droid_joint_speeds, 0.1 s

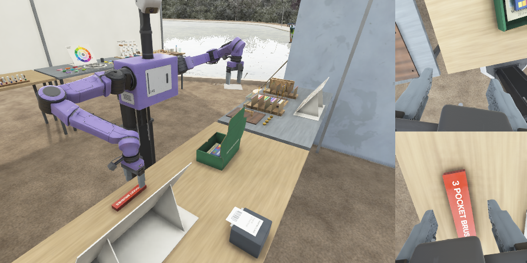R joints 71 94 82 120 -81 -77 -42, 358 -416 850, 0 1 -100, 100 5 0, 71. L joints 115 77 88 113 -24 -137 68, 422 345 1147, 0 -1 -100, -39 -92 0, 76. Torso joints 793. Base. Camera 995 -863 1514, -50 72 -48, 82 58 3

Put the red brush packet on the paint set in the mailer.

[0.02, 0.02, -0.03, -0.05, 0.01, 0.02, -0.07, 0.24, 0.00, 0.01, 0.00, 0.00, 0.00, 0.00, -0.01, 0.19, 0.000, 0.000, 0.000, 0.00]
